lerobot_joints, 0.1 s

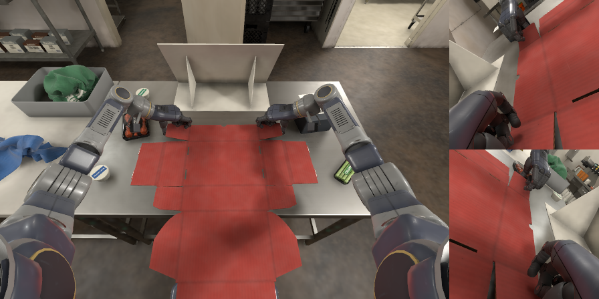R joints 30 56 -52 42 89 -75 -82, 610 -170 9, 5 19 -98, 24 95 19, 29, tips 16 17 107, 16 77 108, 6 44 75, -10 40 66, -21 39 59. L joints 33 57 -57 44 93 -73 -81, 607 176 9, 6 -19 -98, -26 95 -20, 28, tips 16 -17 107, 16 -76 107, 6 -44 75, -10 -40 67, -21 -39 60. Torso joints 514. Base. Head 0 55. Camera 107 0 604, 57 0 -82, 0 -100 0
{"right_j1.pos": 29.7, "right_j2.pos": 56.4, "right_j3.pos": -51.9, "right_j4.pos": 42.0, "right_j5.pos": 88.7, "right_j6.pos": -75.0, "right_j7.pos": -82.0, "right_grip.pos": 30, "right_thumb_x.pos": 16.2, "right_thumb_y.pos": 16.7, "right_thumb_z.pos": 106.6, "right_index_x.pos": 16.3, "right_index_y.pos": 76.9, "right_index_z.pos": 107.8, "right_middle_x.pos": 6.0, "right_middle_y.pos": 43.5, "right_middle_z.pos": 74.7, "right_ring_x.pos": -9.8, "right_ring_y.pos": 40.0, "right_ring_z.pos": 65.7, "right_little_x.pos": -20.9, "right_little_y.pos": 39.3, "right_little_z.pos": 59.3, "left_j1.pos": 32.6, "left_j2.pos": 57.0, "left_j3.pos": -57.3, "left_j4.pos": 43.7, "left_j5.pos": 92.9, "left_j6.pos": -72.9, "left_j7.pos": -81.3, "left_grip.pos": 30, "left_thumb_x.pos": 16.4, "left_thumb_y.pos": -16.5, "left_thumb_z.pos": 106.7, "left_index_x.pos": 16.2, "left_index_y.pos": -76.4, "left_index_z.pos": 107.3, "left_middle_x.pos": 6.0, "left_middle_y.pos": -43.5, "left_middle_z.pos": 74.7, "left_ring_x.pos": -9.9, "left_ring_y.pos": -40.1, "left_ring_z.pos": 66.6, "left_little_x.pos": -21.3, "left_little_y.pos": -39.2, "left_little_z.pos": 60.1, "t1.pos": 514.0, "forward.pos": 0.0, "left.pos": 0.0, "turn_left.pos": 0.0, "pan.pos": 0.1, "tilt.pos": 55.1}

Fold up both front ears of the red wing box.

{"right_j1.pos": 30.1, "right_j2.pos": 56.7, "right_j3.pos": -50.7, "right_j4.pos": 46.0, "right_j5.pos": 89.4, "right_j6.pos": -76.0, "right_j7.pos": -78.5, "right_grip.pos": 29, "right_thumb_x.pos": 16.6, "right_thumb_y.pos": 17.7, "right_thumb_z.pos": 106.2, "right_index_x.pos": 16.3, "right_index_y.pos": 77.1, "right_index_z.pos": 107.8, "right_middle_x.pos": 6.0, "right_middle_y.pos": 43.6, "right_middle_z.pos": 74.8, "right_ring_x.pos": -9.8, "right_ring_y.pos": 40.1, "right_ring_z.pos": 65.6, "right_little_x.pos": -20.6, "right_little_y.pos": 39.3, "right_little_z.pos": 59.1, "left_j1.pos": 33.4, "left_j2.pos": 57.4, "left_j3.pos": -56.9, "left_j4.pos": 47.9, "left_j5.pos": 94.1, "left_j6.pos": -73.4, "left_j7.pos": -77.7, "left_grip.pos": 29, "left_thumb_x.pos": 16.6, "left_thumb_y.pos": -17.3, "left_thumb_z.pos": 106.1, "left_index_x.pos": 16.0, "left_index_y.pos": -77.2, "left_index_z.pos": 107.9, "left_middle_x.pos": 6.0, "left_middle_y.pos": -43.5, "left_middle_z.pos": 74.8, "left_ring_x.pos": -9.9, "left_ring_y.pos": -40.1, "left_ring_z.pos": 66.7, "left_little_x.pos": -21.1, "left_little_y.pos": -39.3, "left_little_z.pos": 59.8, "t1.pos": 514.4, "forward.pos": -0.2, "left.pos": -0.2, "turn_left.pos": 0.0, "pan.pos": 0.1, "tilt.pos": 55.0}
